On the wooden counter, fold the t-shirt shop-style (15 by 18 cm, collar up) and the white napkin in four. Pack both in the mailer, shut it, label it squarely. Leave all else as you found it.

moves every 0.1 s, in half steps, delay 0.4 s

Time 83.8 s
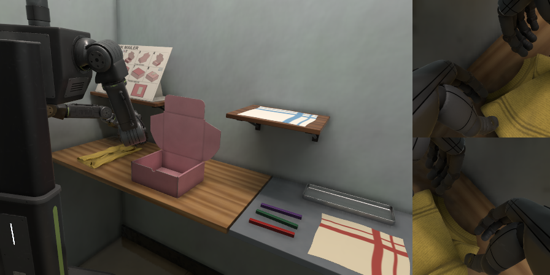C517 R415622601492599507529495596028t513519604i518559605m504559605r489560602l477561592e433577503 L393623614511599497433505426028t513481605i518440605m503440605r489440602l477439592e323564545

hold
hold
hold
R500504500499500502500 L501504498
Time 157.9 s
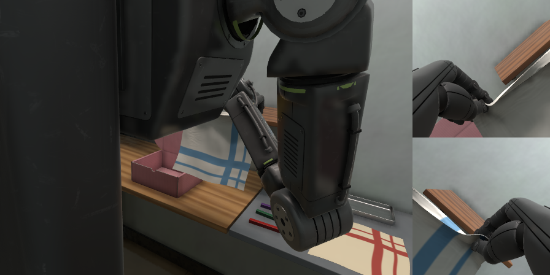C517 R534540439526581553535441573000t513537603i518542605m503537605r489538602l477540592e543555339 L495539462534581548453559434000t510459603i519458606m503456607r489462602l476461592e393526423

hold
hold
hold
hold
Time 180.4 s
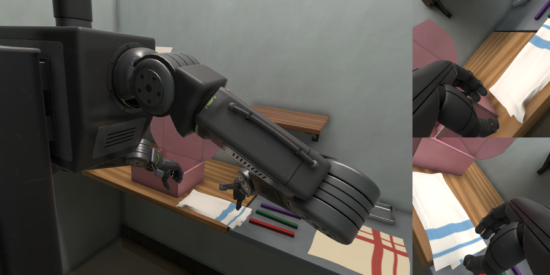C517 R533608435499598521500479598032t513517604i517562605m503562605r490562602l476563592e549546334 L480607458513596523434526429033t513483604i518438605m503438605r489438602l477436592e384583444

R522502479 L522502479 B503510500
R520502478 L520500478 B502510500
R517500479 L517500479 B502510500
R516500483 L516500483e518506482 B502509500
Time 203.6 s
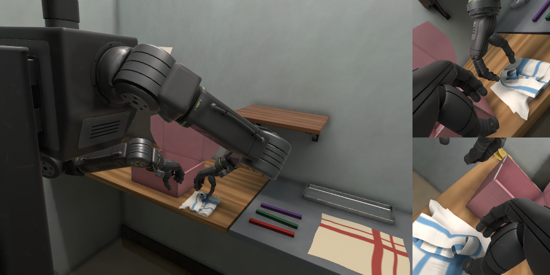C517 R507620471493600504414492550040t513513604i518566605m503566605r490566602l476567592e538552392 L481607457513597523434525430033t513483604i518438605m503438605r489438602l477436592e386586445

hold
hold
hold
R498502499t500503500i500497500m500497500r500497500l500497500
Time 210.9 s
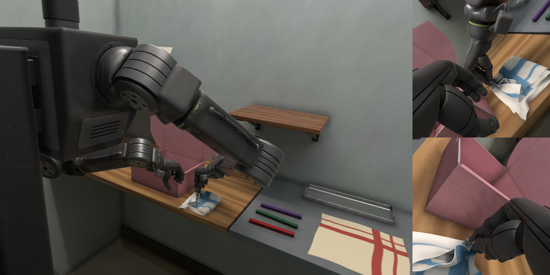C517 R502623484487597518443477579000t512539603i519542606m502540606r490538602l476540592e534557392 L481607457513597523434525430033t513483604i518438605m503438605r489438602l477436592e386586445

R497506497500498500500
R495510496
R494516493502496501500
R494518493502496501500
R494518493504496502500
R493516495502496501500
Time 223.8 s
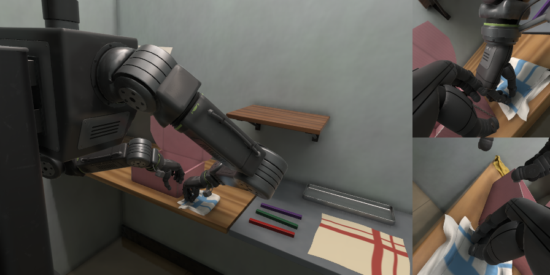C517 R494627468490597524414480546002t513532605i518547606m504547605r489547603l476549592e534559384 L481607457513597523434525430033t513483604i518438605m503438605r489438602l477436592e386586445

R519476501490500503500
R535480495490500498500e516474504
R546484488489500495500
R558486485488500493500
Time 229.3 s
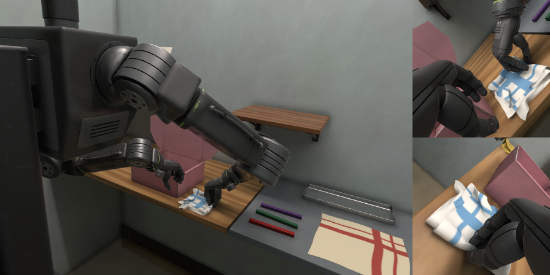C517 R514629465494600504414493550005t512524606i518540605m504544606r489541602l476544592e537554389 L481607457513597523434526430033t513483604i518438605m503438605r489438602l477436592e386586445

R496488500501500503500
R496472500t503528489
R493460501503500503500
R493452501503500503500
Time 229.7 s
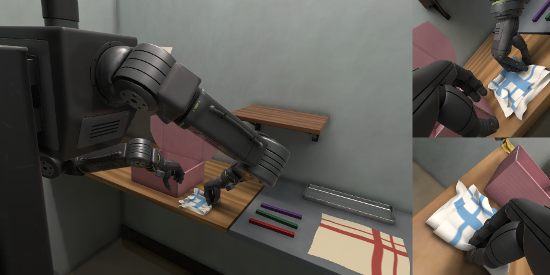C517 R514629466495600504414493550002t512525606i519539604m504542606r489538602l476540592e536555389 L481607457513597523434526430033t513483604i518438605m503438605r489438602l477436592e386586445

R492452503
R495458502500500504500
R497468503
hold
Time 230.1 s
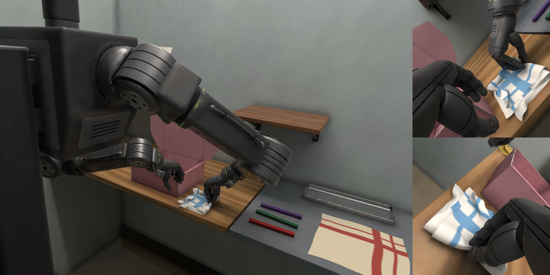C517 R513626466493600504414492550000t511528605i517538604m502542605r489539602l477540592e538553388 L481607457513597523434525430033t513483604i518438605m503438605r489438602l477436592e386586445

R498492499
hold
hold
R498500499
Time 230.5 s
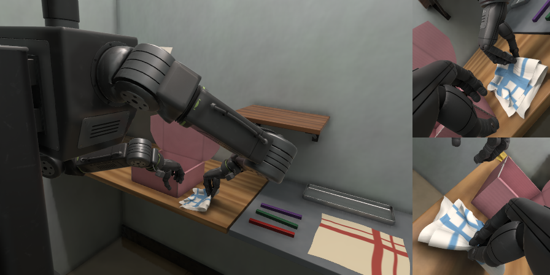C517 R512619467492600505414490550000t511528605i517538604m502542605r489539602l477540592e539551387 L481607457513597523434525430033t513483604i518438605m503438605r489438602l477436592e386586445

hold
R498498499 L496500500
R496482500502500501500 L488494508498502499500e488504493
R490460503 L475488518497504501500e476506486
R486434507503500503500 L459480533495506502500e459506479
R481412510 L443474544495506502500e448504474
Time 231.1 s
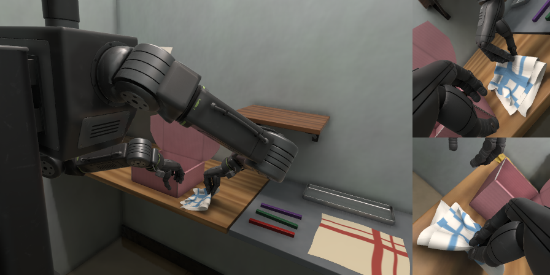C517 R512617467491599505414490550000t511528605i517538604m502542605r489539602l477540592e540551386 L481607457513597523434525430033t513483604i518438605m503438605r489438602l477436592e386586445

R480400511503500503500 L433472553493508501500e440502473
R478394512503500503500 L426472558495510502500e436498476
R478392512502500505500 L421474561495510502500e430490497
R477390514502500505500 L417478565497510501500e419480523
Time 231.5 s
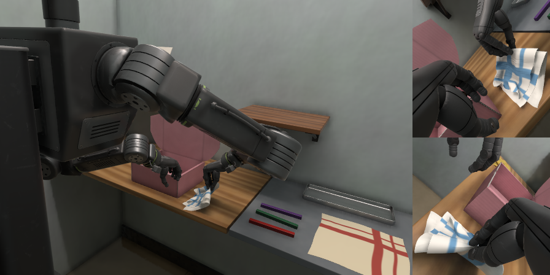C517 R511611467490599506414489550000t511528605i517538604m502542605r489539602l477540592e541549386 L477605460513597520432524431033t513483604i518438605m503438605r489438602l477436592e383587444

R478388517 L411482570496510500500
R478390517502500505500e513458516 L404484575496510500500
R476406521 L398484579496512500500
R473426524502500505500 L396484581497512501500
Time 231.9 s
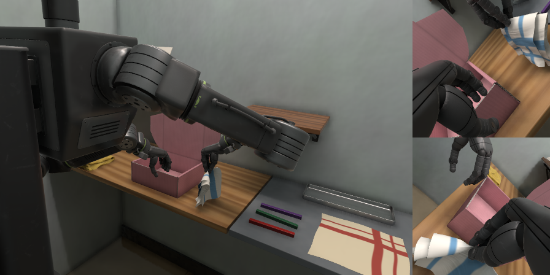C517 R508595470488599507415486550000t511528605i517538604m502542605r489539602l477540592e544543385 L466601469513598516428520433033t513483604i518438605m503438605r489438602l477436592e373586441

R464456531 L397486579497512501500
R454478539 L401488578497512501500
R439492553501498503500 L410492573498512499500
R427498563 L417494570498510499500
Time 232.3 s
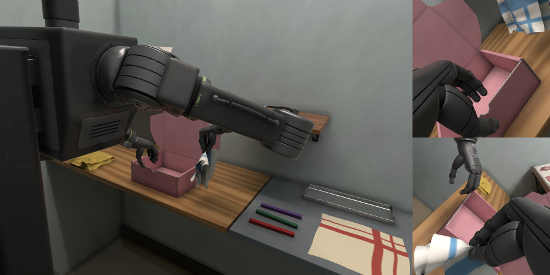C517 R505578473486599508415484550000t511528605i517538604m502542605r489539602l477540592e546537387 L452598481514598513424519437033t513483604i518438605m503438605r489438602l477436592e358581448

R416500574503500503500e463508584 L425498562498510499500
R409502580 L433500559500510500500
R406500582 L439502555500512500500
R407502581 L441504556500512500500
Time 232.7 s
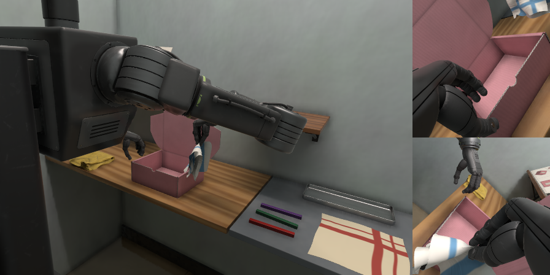C517 R498574479485598509415482550000t511528605i517538604m502542606r489539602l477540592e545536393 L437596493514598511420518442033t513483604i518438605m503438605r489438602l477436592e341568456

R413500577503500503500 L442506556500512500500
R422502570 L445506555500512500500
R431512563503500503500 L448506552500512500500
R440526557e445506555 L452506549500510500500
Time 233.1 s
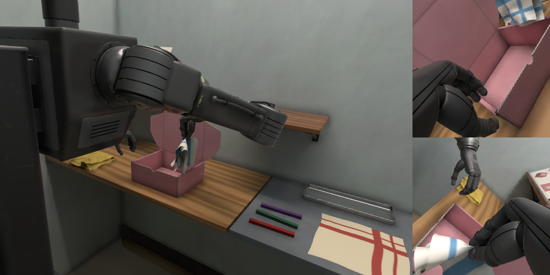C517 R484574492483598509415481549000t511528605i517538604m502542606r489539602l477540592e538537407 L427596502515598509417517447033t513483604i518438605m503438605r489438602l477436592e331554461

R446546553503500503500 L455506546502510501500
R450564549 L459506542502508501500
R456576545503500503500 L465508538500508500500
R460580540 L470506531500506500500
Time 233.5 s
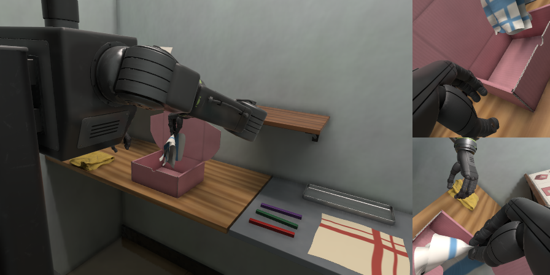C517 R472575503482598510415479549000t511528605i517538604m502542606r489539602l477540592e529538420 L418597511515598508414517453033t513483604i518438605m503438605r489438602l477436592e326543465

R470570531504502502500 L478504523
R478556521504502502500 L485502515502504501500
R487534512 L493502508
hold
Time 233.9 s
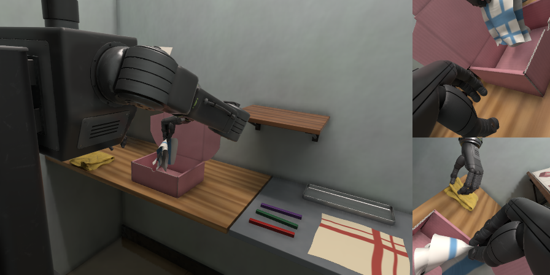C517 R464584511480597510416478549000t511528605i517538604m502542606r489539602l477540592e520542427 L412598517516599507411517457033t513483604i518438605m503438605r489438602l477436592e325536468

L500502500500500500500
R501504498
hold
hold
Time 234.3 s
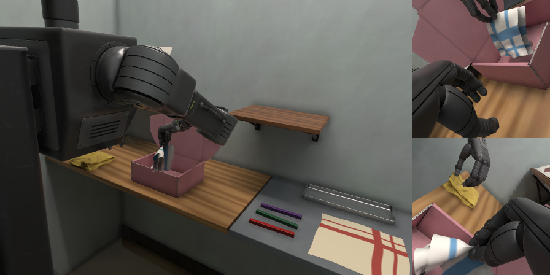C517 R461592515479597512416476549000t511528605i517538604m502542606r489539602l477540592e512546430 L410598520516598507411517459033t513483604i518438605m503438605r489438602l477436592e325534469

hold
hold
L502500496
R502500496
hold
L502500496
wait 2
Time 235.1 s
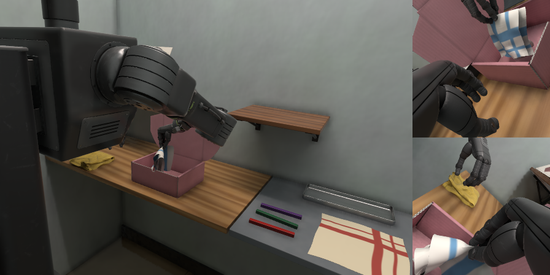C517 R461593515479597512416476549000t511528605i517538604m502542606r489539602l477540592e511547430 L410598520516598507411517459033t513483604i518438605m503438605r489438602l477436592e325534469

hold
R492506503
R484512508
R474520515
R471526518
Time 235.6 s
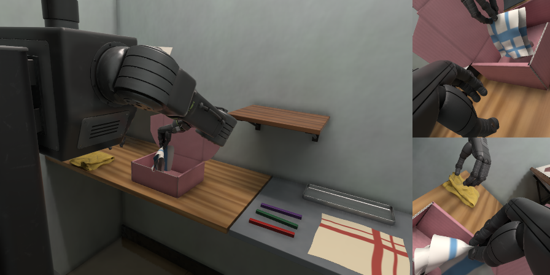C517 R461593515479597512416476549000t511528605i517538604m502542606r489539602l477540592e511547430 L410598520516598507411517459033t513483604i518438605m503438605r489438602l477436592e325534469

R472528516
R478528512
R490526504
R503526497501500498500
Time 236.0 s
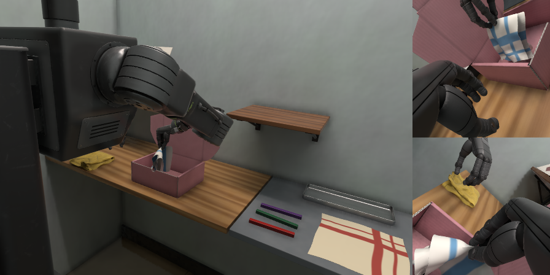C517 R458594517479597512416476549000t511528605i517538604m502542606r489539602l477540592e509547431 L410598520516598507411517459033t513483604i518438605m503438605r489438602l477436592e325534469

R515524489499500497500
R524524484
R529526482498500495500
R532528481
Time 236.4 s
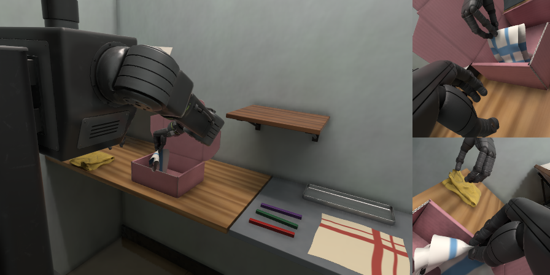C517 R455599519479597512416476549000t511528605i517538604m502542606r489539602l477540592e503548434 L410598520516598507411517459033t513483604i518438605m503438605r489438602l477436592e325534469

R535530478498500495500
R538532475496500494500
R541532474497500492500e525502486
R542536472495500491500
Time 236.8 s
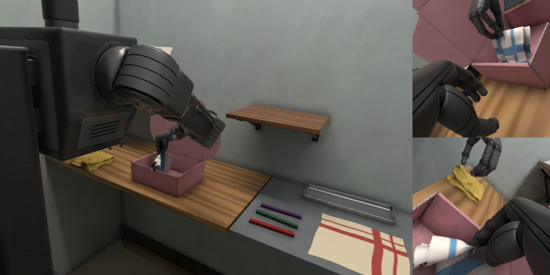C517 R459602517481598511416478549000t511528605i517538604m502542606r489539602l477540592e503550433 L410598520516598507411517459033t513483604i518438605m503438605r489438602l477436592e325534469

R541536474495500491500
R538536477495500491500
R527526483
hold
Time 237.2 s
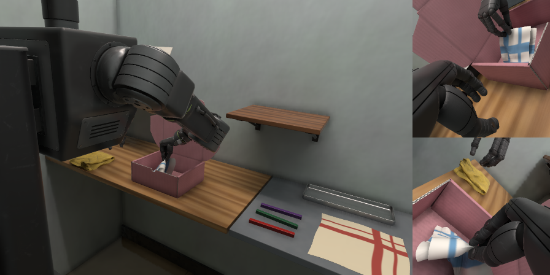C517 R465607514484598509415482550000t511528605i517538604m502542606r489539602l477540592e506551430 L410598520516598507411517459033t513483604i518438605m503438605r489438602l477436592e325534469

hold
hold
hold
R507506494
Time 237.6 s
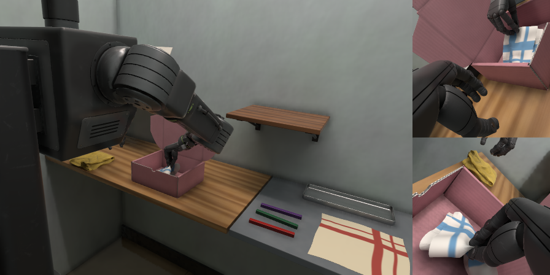C517 R470612510488599507415486550000t511528605i517538604m502542606r489539602l477540592e509552428 L410598520516598507411517459033t513483604i518438605m503438605r489438602l477436592e325534469

R512512492499500497500
R521518487498500495500
R524524484496500494500
R527526483495500491500
R525530482495500491500
R521532485494500489500
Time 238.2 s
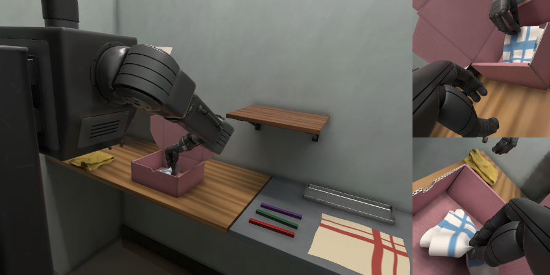C517 R471613510489599507414487550000t511528605i517538604m502542606r489539602l477540592e510552428 L410598520516598507411517459033t513483604i518438605m503438605r489438602l477436592e325534469

R521536487494500489500
R518538488494500489500
R515538489494500489500
R513534490495500491500
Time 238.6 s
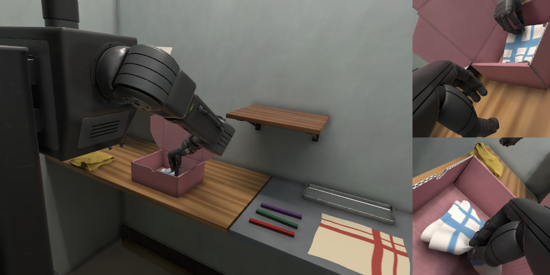C517 R475617507492600504414491550000t511528605i517538604m502542606r489539602l477540592e510553427 L410598520516598507411517459033t513483604i518438605m503438605r489438602l477436592e325534469

R510526491497500492500
R507518494498500495500
hold
hold
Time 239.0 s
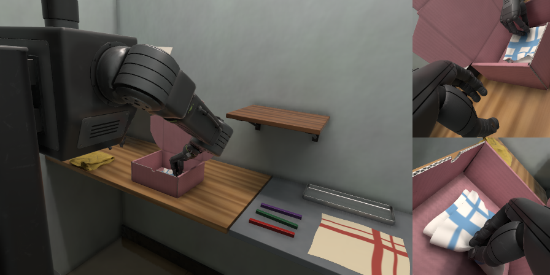C517 R478622506498600501414498551000t511528605i517538604m502542606r489539602l477540592e509553427 L410598520516598507411517459033t513483604i518438605m503438605r489438602l477436592e325534469

hold
hold
hold
R498500499
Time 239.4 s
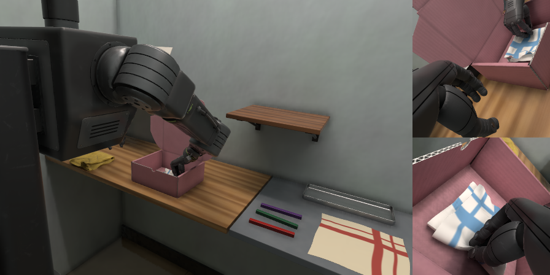C517 R479626505501600499414502551000t511528605i517538604m502542605r489539602l477540592e507554428 L410598520516598507411517459033t513483604i518438605m503438605r489438602l477436592e325534469

Rt503520492i500495497m501498498r500504500l499504500
R496500500t502506498i501510502m501508500r499512501l498513501
R496500500t502495499i500516501m501512500r499515501l499516500
R496498500t501491500i500518501m501513500r500515500l501514500
R498496499i499511500r501508499l501507499
R499488497i499504500m500504500l501504499
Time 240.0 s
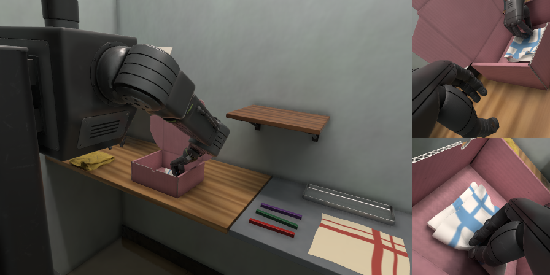C517 R479626505502600499414502551000t511529605i518540605m502543606r489541602l477542592e507554428 L410598520516598507411517459033t513483604i518438605m503438605r489438602l477436592e325534469

R499478497501500503500t500499500
R500462496503500503500i500499500m500499500
R500448496504500506500
R500438496504500506500e544478488
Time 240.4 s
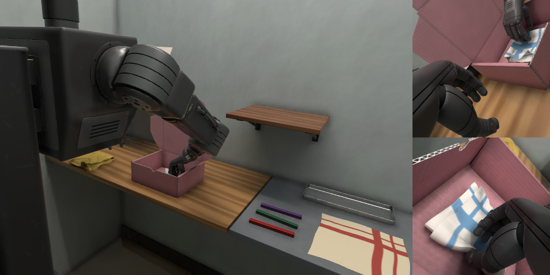C517 R479625505502600499414502551022t513522604i518558606m503557606r489556602l477557592e506554428 L410598520516598507411517459033t513483604i518438605m503438605r489438602l477436592e325534469

R500432496503500508500e544474488
R502430490503500508500
R504428484503502508500
R507424477503506508500
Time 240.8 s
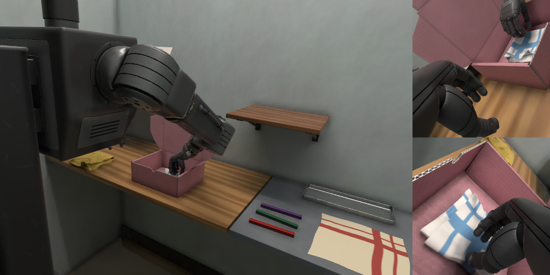C517 R478619505500600500414500551022t513522604i518557606m503557606r489557602l477559591e510553427 L410598520516598507411517459033t513483604i518438605m503438605r489438602l477436592e325534469

R510422471503508508500
R511422468503510508500
R512428466504510506500
R510442470504510506500
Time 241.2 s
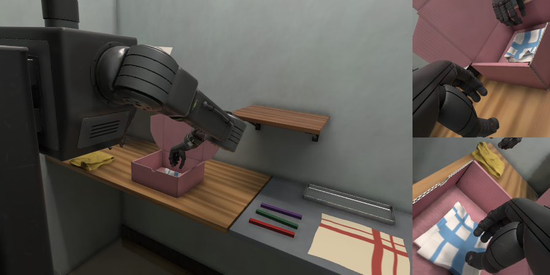C517 R479608504496600502414496551022t513522604i518557606m503556606r489557602l477559591e518549424 L410598520516598507411517459033t513483604i518438605m503438605r489438602l477436592e325534469

R509456478e534478475
R506474485
hold
hold
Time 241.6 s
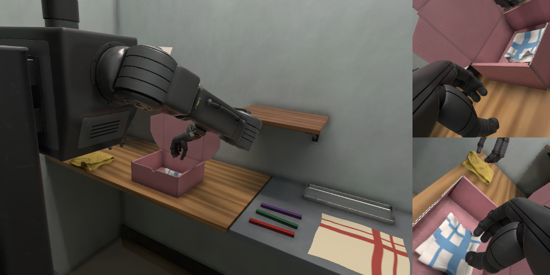C517 R480597500493600505417492555022t513522604i518557606m503556606r489557602l477559591e527545418 L410598520516598507411517459033t513483604i518438605m503438605r489438602l477436592e325534469

hold
hold
R500500496501506503500t500495500i500505500m500505500r500506500l500505500 L506500496501500498500t500506500i500494500m500493500r500493500l500493500
R500502496501512503500t500489500i500510500m500511500r500511500l500508500 L516500493t500512500i500488500m500488500r500487500l501490500
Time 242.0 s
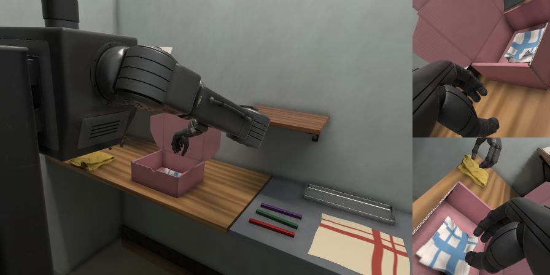C517 R481592498492599506419490557022t513522604i518557606m503556606r489557602l477559591e531542415 L410598520516598507411517459033t513483604i518438605m503438605r489438602l477436592e325534469

R500502494503518503500t500485500i500515500m500515500r500513500l500515500 L525500491502500496500t500515500i500486500m500486500r500486500l500486498
R501504492505524504500t500484500i500516500m500516500r500515500l500513499 L532500489502500496500r500490500
R502504490505528504500r500511500 L539500488502500494500
R501504487506532507500i500505499 L547498487502500494500
R499506487506536507500 L554498485505500493500
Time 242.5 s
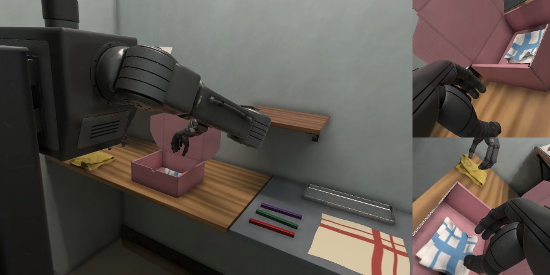C517 R481592497491599507421489560036t513515605i518564606m503564606r489565602l477565592e531542414 L411598520517598507411518459049t513491604i518429605m503429605r489429603l477428592e325535469

R500506485508540507500t500499500 L560498486505502493500
R500506485510544506500 L565498483506502492500
R498504484510546506500 L568498482504502491500
R498504484512548507500 L570496481504500491500
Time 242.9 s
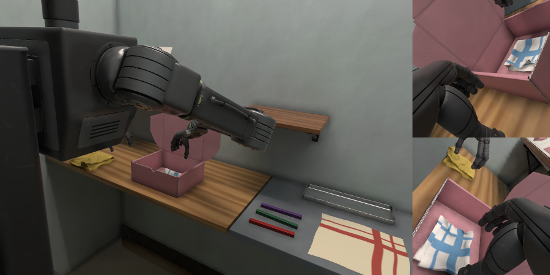C517 R481592496490599510431486571062t512502605i518577605m503577606r489577602l477576591e534543411 L418598518519598508411521459064t513499604i518423605m503423605r489422603l477421590e327540469

R498506484512550507500 L570496481505500489500
R498506484513550505500 L573498480505500489500
R498506484514552503500 L575498481506500490500
R498506484514552503500 L575498481506500492500
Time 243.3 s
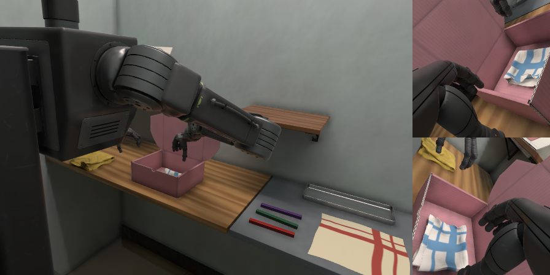C517 R481593495490598517449480584063t512501605i518577605m503577606r489578602l477576591e535546405 L428598516523597510412525460064t513499604i518423605m503423605r489422603l477421590e332548469

R500506485514554502500 L575498481504502491500
R500506485514552502500 L573498480504502491500
R500506485514552502500 L570496481505502489500
R498504484513548499500e448554479 L568498482505500489500
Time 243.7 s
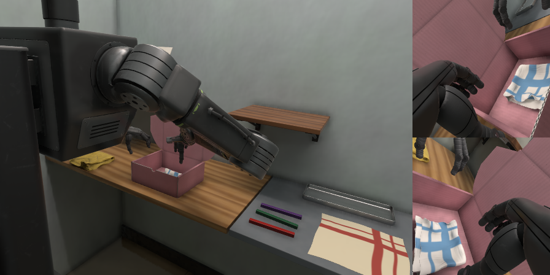C517 R481594493493596526474473593064t512501605i518577605m503577606r489578602l477576591e533555398 L439597514528595512413531461064t513499604i518423605m503423605r489422603l477421590e338557468

R497504486513546499500e448548485 L565498483504500491500
R497504486512544496500e450542490 L563498483504500491500
R498506488512542498500 L559498483505500493500
R498504488510538497500 L552498484505500493500
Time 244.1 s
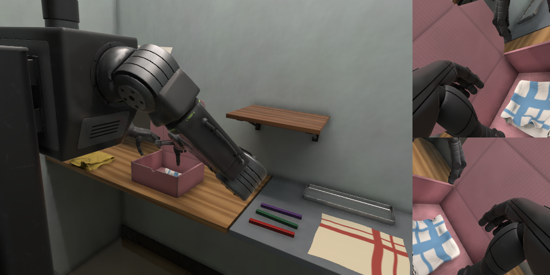C517 R481595491500594533500467594064t512501605i518577605m503577606r489578602l477576591e526566393 L451597511533593514415536462064t513499604i518423605m503423605r489422603l477421590e347565467

R497504490508534497500 L547498487
R497504490506528496500 L539498490502500494500
R497504492505524498500 L533500492502500494500
R498504495505516498500 L525500493
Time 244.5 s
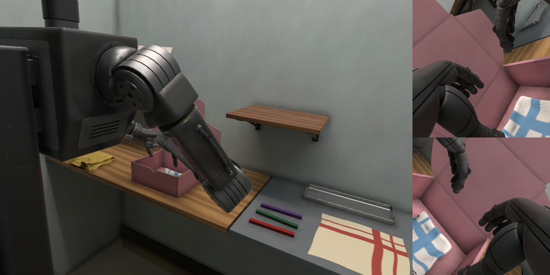C517 R481595489509592538521461589064t512501605i518577605m503577606r489578602l477576591e518573390 L460596509537592516416540463064t513499604i518423605m503423605r489422603l477421590e355570466

R498504495503512499500e474516496 L518502494
hold
hold
hold
